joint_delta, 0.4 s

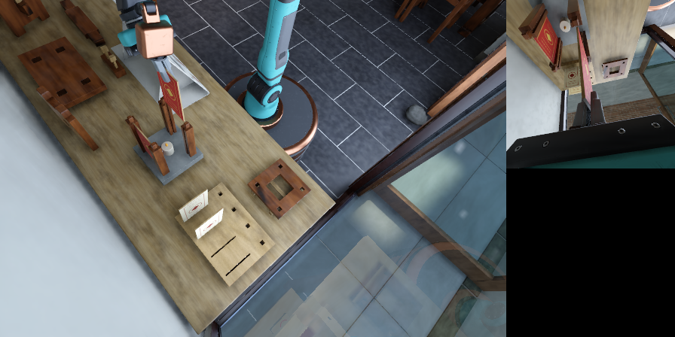R joints -19 -4 87 36 97 -88, 527 303 366, -22 54 -81, -92 -38 0, 3. Camera 561 812 919, -25 -35 -90, -93 34 12

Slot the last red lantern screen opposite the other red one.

R500498515499490493497
